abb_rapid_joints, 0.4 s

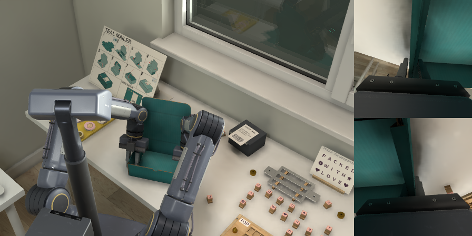R joints -5 50 2 86 -19 71 19, 447 -155 21, -39 -1 -92, 3 -100 0, 9. L joints -12 54 6 83 -15 73 30, 439 66 35, -41 -1 -91, 1 -100 1, 25. Torso joints 404. Base. Camera -648 -436 1343, 72 21 -66, 28 -96 0
T_ROB_R: MoveAbsJ [-4.9,50.3,1.6,86.0,-18.7,71.0,19.2], vmax, fine, tool0;
T_ROB_R: g_MoveTo 9.3;
T_ROB_L: MoveAbsJ [-12.0,53.9,5.8,83.0,-15.4,73.1,29.8], vmax, fine, tool0;
T_ROB_L: g_MoveTo 24.5;
Set_torso [403.7];
Set_base [0.0,0.0,0.0];

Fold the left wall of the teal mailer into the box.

T_ROB_R: MoveAbsJ [-4.5,51.6,1.6,84.6,-18.3,72.8,18.7], vmax, fine, tool0;
T_ROB_R: g_MoveTo 7.8;
T_ROB_L: MoveAbsJ [-11.4,55.4,5.5,82.5,-15.7,72.6,29.6], vmax, fine, tool0;
T_ROB_L: g_MoveTo 8.3;
Set_base [0.0,0.1,0.0];
